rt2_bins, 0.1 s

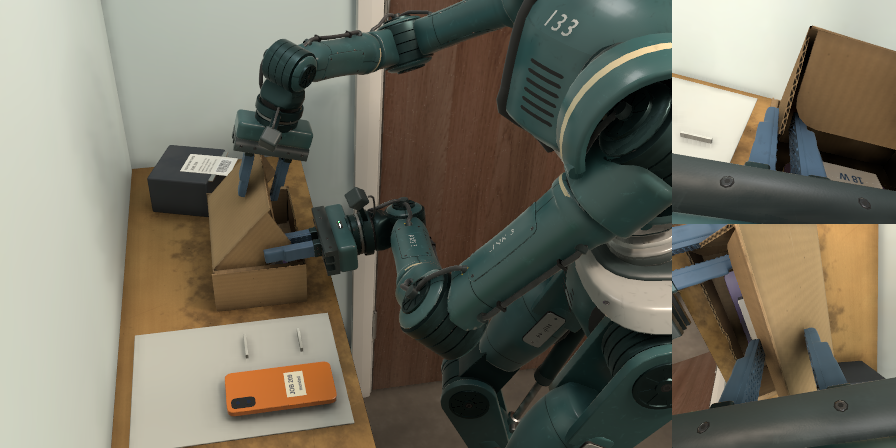R 493 -119 909, 26 7 -96, 94 20 27, 39. L 466 -33 857, 96 25 -8, 26 -97 3, 12. Base. Camera 322 872 1571, 4 -81 -59, -100 -5 0

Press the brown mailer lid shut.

0 128 128 128 128 128 128 165 121 126 129 128 128 128 227 128 128 128
